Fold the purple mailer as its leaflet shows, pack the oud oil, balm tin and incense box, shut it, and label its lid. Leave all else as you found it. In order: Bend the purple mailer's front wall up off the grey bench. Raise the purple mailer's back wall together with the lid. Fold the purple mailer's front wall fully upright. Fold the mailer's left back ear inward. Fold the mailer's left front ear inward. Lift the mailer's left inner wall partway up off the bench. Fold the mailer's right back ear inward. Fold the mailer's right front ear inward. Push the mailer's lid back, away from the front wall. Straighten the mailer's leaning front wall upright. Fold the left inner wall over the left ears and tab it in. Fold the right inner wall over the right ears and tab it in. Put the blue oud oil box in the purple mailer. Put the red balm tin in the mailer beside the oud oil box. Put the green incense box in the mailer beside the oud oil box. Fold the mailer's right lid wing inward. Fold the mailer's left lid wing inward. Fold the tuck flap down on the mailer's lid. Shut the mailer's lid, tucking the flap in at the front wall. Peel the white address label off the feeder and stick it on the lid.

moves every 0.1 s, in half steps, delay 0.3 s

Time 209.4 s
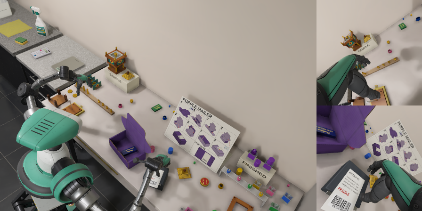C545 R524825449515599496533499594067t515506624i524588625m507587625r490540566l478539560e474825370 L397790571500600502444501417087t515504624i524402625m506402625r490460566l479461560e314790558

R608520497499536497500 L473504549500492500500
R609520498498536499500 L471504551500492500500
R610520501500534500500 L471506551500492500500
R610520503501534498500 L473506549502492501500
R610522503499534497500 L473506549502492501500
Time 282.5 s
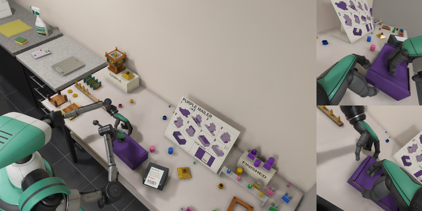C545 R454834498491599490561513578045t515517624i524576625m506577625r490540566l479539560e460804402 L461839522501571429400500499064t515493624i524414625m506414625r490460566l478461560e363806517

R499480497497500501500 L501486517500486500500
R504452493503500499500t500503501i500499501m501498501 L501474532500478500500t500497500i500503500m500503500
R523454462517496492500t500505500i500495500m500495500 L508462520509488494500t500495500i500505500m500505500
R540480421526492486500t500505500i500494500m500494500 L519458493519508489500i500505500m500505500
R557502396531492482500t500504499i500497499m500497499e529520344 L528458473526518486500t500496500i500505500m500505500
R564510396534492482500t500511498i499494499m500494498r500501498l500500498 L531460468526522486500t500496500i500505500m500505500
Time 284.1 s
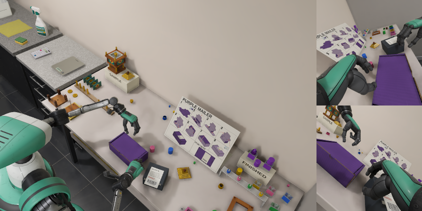C545 R487832453520587545543451576033t515522624i524571625m506571625r490541566l478539559e456793329 L477823513510592462406521526034t515479624i524431625m506430625r490460566l478461560e371800516

R523506462513496492500 L514498483509508494500t500495500i500505500m500505500
R524506456514496493500 L513496480512510493500t500495500i500505500m500505500
R527506448515496491500 L514494478512510493500t500495500i500505500m500505500
R530506440515496491500 L514494478513510492500t500495500i500505500m500505500
R530504436518496490500 L517492478513512492500t500495500i500505500m500505500
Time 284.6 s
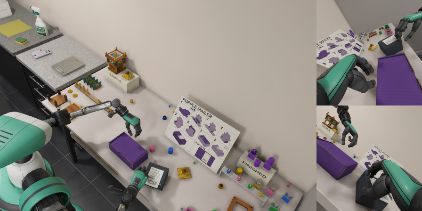C545 R494833442524577559534437570034t515522624i524571625m506571625r490541566l478539559e449790320 L481823508513595472410523537017t515472625i524439625m506439625r490460566l478461560e374799514

R532502418523494487500e411590501 L521488471519516489500t500495500i500506500m500505500
R531502410527494484500e413588512 L523484469520516487500t500495500m500505500
R520504437518496490500e448554514 L514488478513510492500t500495500
R507500478508498496500 Lt500494500
L501502503t500498499i500502499m500501499
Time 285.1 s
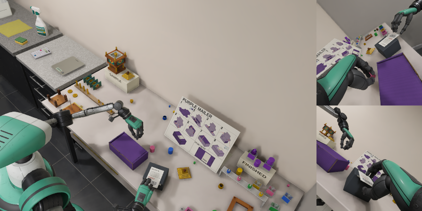C545 R502833425527564572524423559034t515522624i524571625m506571625r490541566l478539559e430807316 L486821502518597483417524551002t515464625i524447626m506447626r490460566l478461560e378798512

L499502504500500500500t501489496i499506498m500505497r500500499l501499499
Lt502477490i497511495m499511494r500500497l501500497
Lt503476489i496511495m499511494l501500497
Rt500501500 Lt502486495i497507497m500506497r500500497l501500497
R506502516500498500500t500502500m500499500 Lt501496498i499503499m501501499r500500497l501500497
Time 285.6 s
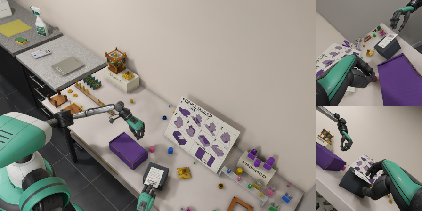C545 R504834420528558576520419555034t515522624i524571625m506571625r490541566l478539559e423814318 L487820501520597486420524554000t515458624i524451625m506450625r490460565l479461559e379797511

R515506539t500506499i499498500m500497499r500500499l500500499 L500500500t500500499i501501500m500499501r500500497
R522508553500498500500t500502500i500498500m500498500r500499500l501500500 Lt500500499m499500500r500500497l500500498
R521506552t500504500i500496500m500496500 Lr499499498l500499499
R513502535i500496500m500496500r500500501l500500501 Lr499498499l499499500
R505500515t500503500i500496500m500496500 Lr500499500
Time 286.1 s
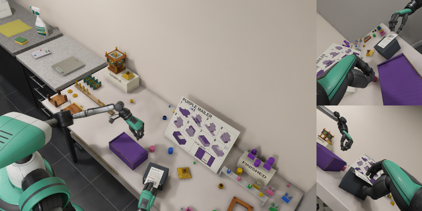C545 R506834425527558576520419555029t515526624i524570625m506569625r490540565l478539559e427815320 L487820500520597486420524554000t515458623i524450626m506450625r491460560l480461554e379797511

R499500504t500503500i500496500m500496500 Lr500499501l500500501
Rt500504500i500496500m500496500 Lr500500501
R501498503i500496500m500496500
Rt499503500i500496500m500496500 Lt500497500
Rt499504500i500496500m500496500 Li499502499m501501500
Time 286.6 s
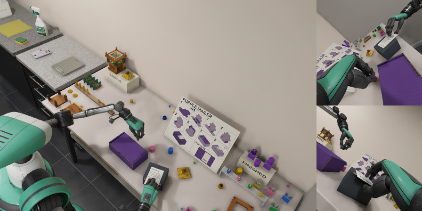C545 R508835431527558576520419555020t515529624i524565625m506564625r490540566l478539560e432817324 L487820500520597486420524554000t515459623i524450626m505451625r490459560l478460554e379797511

R500500500i500496500m500496500
Rt500504500i500496500m500496500
Rt500504500i500496500m500496500
Rt500504500i500495500m500495500
Rt500504500i500495500m500501500
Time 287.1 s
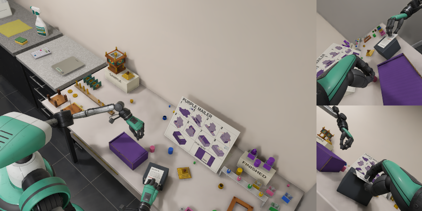C545 R508835431527558576520419555007t515535624i524558625m506557625r490540566l478539560e432817324 L487820500520597486420524554000t515458624i524450625m506450625r490459560l478460555e379797511

Rt500501499i500499499m500499499
R499504502t501507498i499498499m500496498r500500499l500500499
Rt501512495i498495497m499493497r500500497l501500497
Rt502514495i498493497m499493497
Rm499492496r500500497l501501497
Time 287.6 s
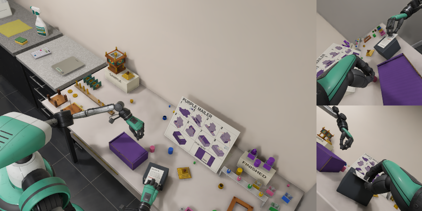C545 R508835431527558577520419555003t515537624i524555626m506556625r490540566l478539560e432817324 L487820500520597486420524554000t515458624i524450625m506450625r490459560l478460555e379797511

Rt502509497i498492497r500500497l501500497
R500500500r500500497l500500498 Lt500498499
R501486503r500500497l500500498
R501464506r500500497l500500498
R504436512
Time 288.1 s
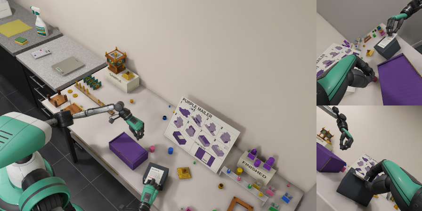C545 R508835431527558577519418555000t514541623i524555625m506555625r490540562l479540556e432817325 L487820500520597486420524554000t515458624i524450625m506450625r490459560l478460555e379797511

R506416516i499494498m500494498r499501498l500501498
R506410523
R501420532r500501498
R476452551500508500500t501509497r500501499l500501499
R448482564500516500500
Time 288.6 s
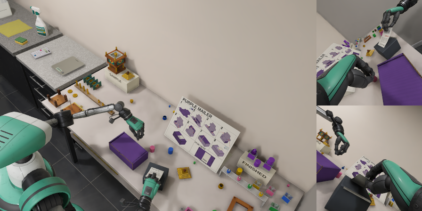C545 R509821434527558576520419555000t515542623i523553625m506553625r490540558l479540552e437810322 L488820500520597486420524554000t515459624i524450625m506450625r490459560l478460555e379797511

R431498572500520500500
R428498573500520500500r500501499
R430498574500520500500e524522537
R431500572500520500500e522538550
R431500572501520498500e513558564
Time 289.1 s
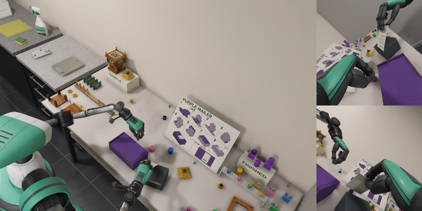C545 R500813449535559573526419553000t515542623i523553625m506553625r490541557l478542551e444803323 L487820500520597486420524554000t515459624i524450625m506450625r490459560l478460555e379797511

R431502572500520500500e502572580
R431500572500520500500e492580593
R431500572500520500500e481580602
R433500573500520500500
R439500567500518500500
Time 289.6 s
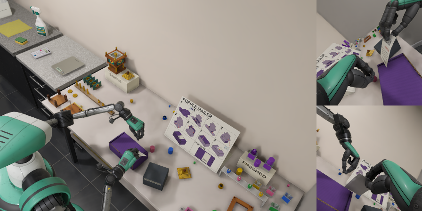C545 R482813467548559565535419548000t515542623i523553625m506553625r490542556l478542551e448815337 L488820500520597486420524554000t515459624i524450625m506450625r490459560l478460555e379797511

R461500541
hold
Rm499494497r499501500
hold
hold
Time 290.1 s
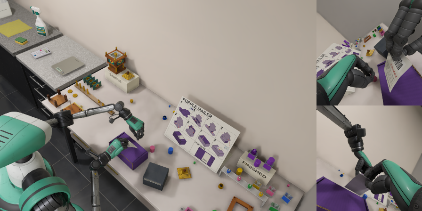C545 R469813482556559558540419543000t515542623i523553625m506553625r490542556l478542551e441832362 L487820501520597486420524554000t515459624i524450625m506450625r490459560l478460555e379797511

R499504502
R501528506
R503556509 L498500499
R503564507e484510492 L495506497
R501556503502500501500e485506490 L490512493e487506508
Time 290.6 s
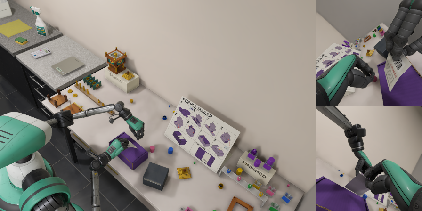C545 R469814482556559559540419543000t515542623i523553625m506552625r490543556l478542551e441832362 L487820500520597486420524554000t515459624i524450625m506450625r490459560l478460555e379797511

R497548498e486506488 L488516492
R495538497 L488514492
R496524495 L492512494
hold
hold
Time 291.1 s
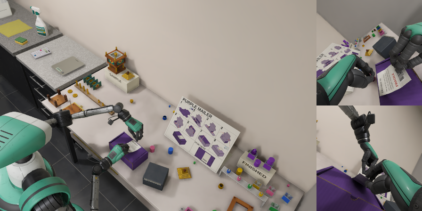C545 R469828483556559559541419542000t515542623i523553625m506552625r489543556l478542551e437834360 L486822499520597487420524554000t515459624i524450625m506450625r490459560l478460555e377798512

R500500500
L499500497
R501500498 L496512492
R502500497 L493526486
L490536486
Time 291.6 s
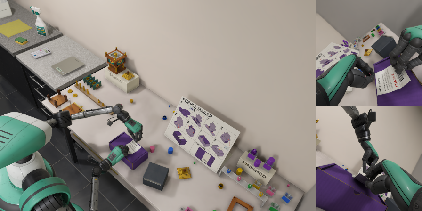C545 R469830482556559559541419542000t515542623i523553625m506552625r489543556l478542551e436835359 L485823499520597486420524554000t515459624i524450625m506450625r490459560l478460555e376799512

L491538489
L493534493
L496526495
L497520498t500493497i499505498m499503498r500500501
Rt500509497m500493496 L498522499t502480491i497511495m498509494r500499500
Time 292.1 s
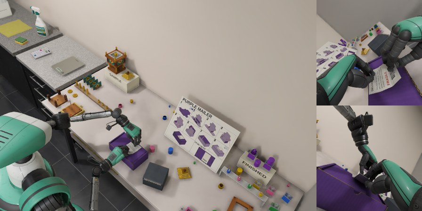C545 R469830482556559559541419542000t515542623i523553625m506552625r489543556l478542551e436834358 L483831496520597486420524554000t515459624i524450625m506450625r490459560l478460555e374803512

R501500498 Lt504470483i495517492m498515490r500499499l500499499
Lr500499497l500499498
hold
Li495516492r500499497l500499498
Rt500507498i499496499m499495498 L500516500t504474485m498513493
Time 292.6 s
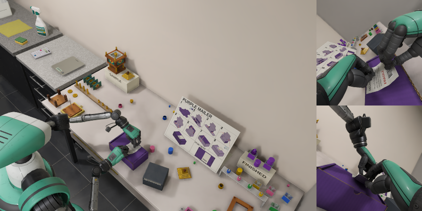C545 R469830482556558559541419542000t514541623i523553625m506552625r489543556l478542551e436834358 L483832496521597486420525554000t514452621i524451625m504453623r490458560l478460554e373805512

Rt500502499i500499499m500498499 Ll500499499
Rt500499500i500501500m500501500
Rt500499500i500502500m500501500
Rt500498500i500502500m500502500 Lt502477487i495514493m498510494r499499498l500500499
R502500501t500497500i500503500m500503500 Lt501485492i497509496m498506497l500499498
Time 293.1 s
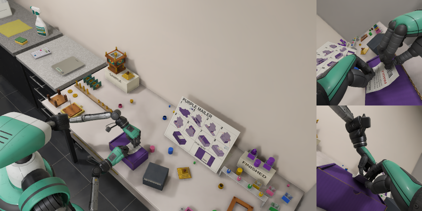C545 R469830482556558559541419542000t514541624i523553625m506553625r489543556l478542551e436834358 L483832496521597487420525554000t516452621i524451625m506454622r490457557l478458552e373805512

Rt500493500i500506500m500507500r500499501l500499501 Lt499493496i499505498m498502500r500499498
Rt501489500i500508500m500509500r500498504l500498504 Lt499502500i500501500m500498502r500499498l500499498
Rt501489500r500499503l500499503 Lt499506501i500498501m502496503r500500499l501501500
Rt502491501i501504501r500499507l501499505 Li500498501m501496503r500501502l501502502
Rl501499504 Lt499498499i499503499m500499502r500502505l501502504
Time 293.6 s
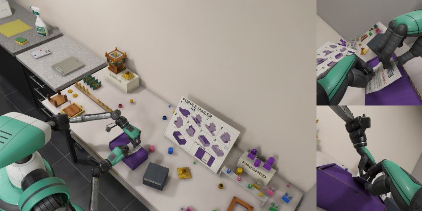C545 R469830482556558559541419542008t514535624i523558625m506559625r490542557l478541552e436834358 L483832496521597486420525554000t515452621i525451625m503454622r490456554l477457550e373805512

R498496499l501499504 Lt501485493i497510496m499505498
R495492497i500501500r500500502 Lt503474486i495516492m499510494r500500502
R489490491t501500500 Lt503474486m500510494r500499499l501500499
R484492485t500503500r500500501 Li496516492r500499498
R478498476t499504500 Lt503475486i499521490
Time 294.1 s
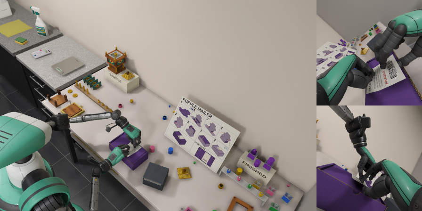C545 R469830482556558559541419542024t515525625i524564626m506564625r490540565l479539559e436834358 L483832495521597487420525554000t515452620i525451625m504455622r490458558l478459553e373805512

R470500466t499504500 Lt503475486r500500499l500499499
R456498454 Lt503475486m499510494
R450494448e484490451 Lt503475486
R465494465 Lt501483491i496515494m499507497r500499498l500499498
R489498488 Lt500492495i498510496m499503499
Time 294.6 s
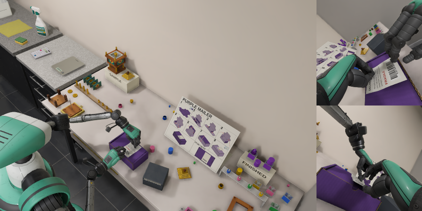C545 R463829475556559559541419542021t515528625i524565625m506564625r490540566l479539559e434834353 L483832496521597486420525554000t517451620i524448626m506455622r490457557l478458551e373805512

Lt499500498i499505498m499499501r499499498l500499498
Lt498507501i499500500m500496503r499499498l500499499
Lm501495503r500500501l500501502
Lt498506502r500501503l501502503
Li500501500r500502505l501502504
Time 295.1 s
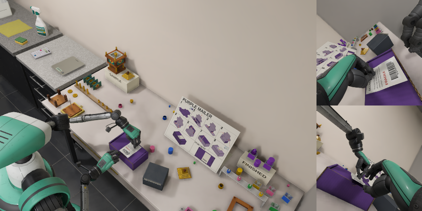C545 R457828469556558559541419542020t515529625i524565625m506564625r490540566l479539559e432833346 L483832495521597486420525554000t516452620i525450625m504455622r490456554l478457549e373805512

R503502502 Lt498505501l501501503
Lm499495503r500501503l501501502
Ll501501502
Lm499495504
hold
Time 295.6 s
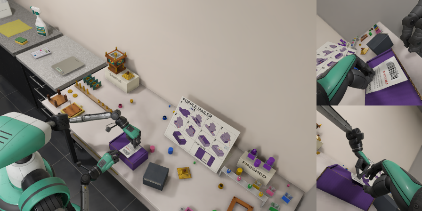C545 R457828469556558559541419542020t515529625i524565625m506564625r490540566l479539559e432833347 L483832496521597487420525554000t516454620i525449626m505455622r490458559l478459553e373805512

R513494492t500495500i500505500m500506500 L501502503i500499500
R529482474t500489500i500511500m500512500 L501476503
R544472459t500485500i500515500m500516500 L491464489t499505501
R548468453t500483500i500517500m500517500 L468470462t499504501
R546468451t500485500i500514500m500514500e533446450 L458500455m500497501
R545470453e532440452 L472522474m500499500
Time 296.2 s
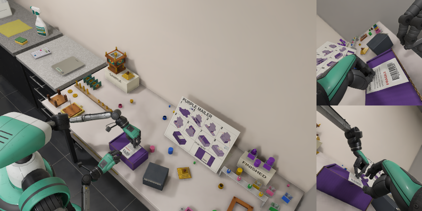C545 R459827468556559559541419542026t515526625i524567625m506567625r490540566l479539559e433831344 L483832496520597487420524554000t516455620i525450626m504455623r490458560l479460555e373804512

R547470454e526436453 L492534494
R549470455e525430452 L502536501
R538476465 L503530499
R519488482 Lm500500501
L499504502i501498501
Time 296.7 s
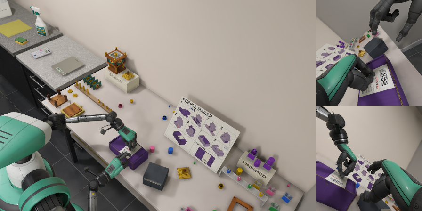C545 R472818455556559559541419542069t515505625i524589626m506589625r490540566l479539559e441817331 L477831489520597487419524554000t514458621i524452625m504450626r490458560l479460555e367807514

L499476502t502488496i499504498m500505498e503482509
L485464486t504476490i497511495m500511494r500500499l500500499
L459468456t505471485i495514492m500515490r500499498l500499498
L449498450t504474486i494512494r500499497
L469520470t503474486i494513493m496514491l500499498
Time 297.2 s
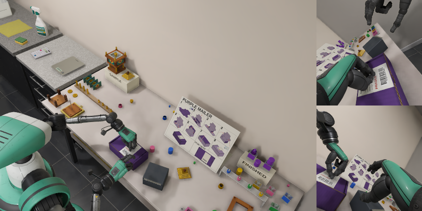C545 R477815450556559559541419542070t515504625i524589626m506589625r490540566l479539559e443809326 L477832489521597487420524554000t514458621i525451625m504451625r490458560l479460555e367807514

L493534493i499519491r500499498l500499498
L502538501t505473486r500499498
L502528501t503481490i499515494m498510494r500499498l500499498
Lt501489494i500510496m498506497r500499498l500499498
Lt499498498i499504499m497501500r500499498
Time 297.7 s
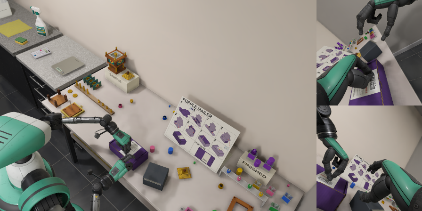C545 R477815450556559559541419542070t515504625i524589626m506589625r490540566l479539559e443809326 L470831482520597487419524554000t515453621i521448626m507452624r490457557l478459552e361809516

Lt498506501i498499501m498498502r499499498l500499499
Lr500501501l501501501
L499494504m500497503r500502503l501502503
L498460503r500502504l501502504
L487434513t499507501i502496501m499495502r500501503
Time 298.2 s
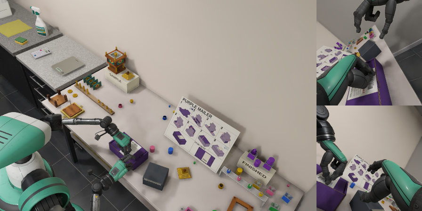C545 R477815450556559559541419542070t515504625i524589626m506589625r490540566l479539559e443809326 L470833481521597487420525554000t515454620i525449626m504453623r490456554l478457549e361810516

L461430530t499521503i504482503m500482503r500501504l501501503
L443444544t500535502i504466503m501466501r500501504l500501503
L435450551t500534501i502462501m501465500l501502504
L437452552i499476499m501478498r500500502
R500500500 L437452552t500509500i497486497m501491498r500500502l501501503
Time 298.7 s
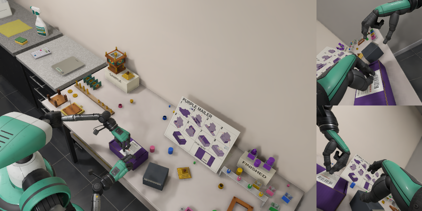C545 R477816450556559559541419542070t515504625i524589626m506589625r490540566l479539559e443809326 L467823484520597487419524554004t514464622i526446627m504444627r490458559l479460554e359807519

L450462539r500500502
L473480518t501500500r500500502
Li499498498r500500502l500499501
hold
Lt500499501i499501499m501501500r500501501
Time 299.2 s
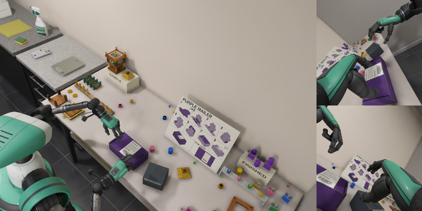C545 R477815450556559559541419542070t515504625i524589626m506589625r490540566l479539559e443809326 L452812496521597487419525554070t514497624i525413628m506410626r490459564l479462558e346802525

hold
hold
hold
hold
hold
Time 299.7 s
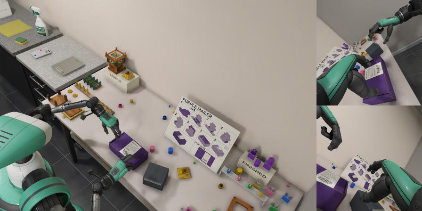C545 R477815450556559559541419542070t515504625i524589626m506589625r490540566l479539559e443809326 L450810497520597487420524554071t515496624i523411625m507411626r490460566l479461560e345802525

hold
hold
hold
hold
hold
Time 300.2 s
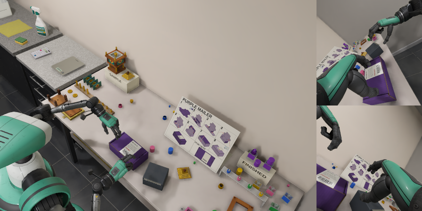C545 R477815450556559559541419542070t515504625i524589626m506589625r490540566l479539559e443809326 L450810497520597487420524554070t515496625i523411625m507411626r490460566l479461560e345802526

hold
hold
hold
hold
hold
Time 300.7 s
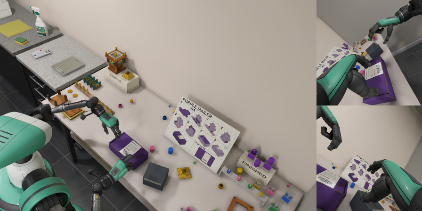C545 R477815450556559559541419542070t515504625i524589626m506589625r490540566l479539559e443809326 L450810497520597487420524554070t515496625i523411625m507411626r490460566l479461560e345802526

done
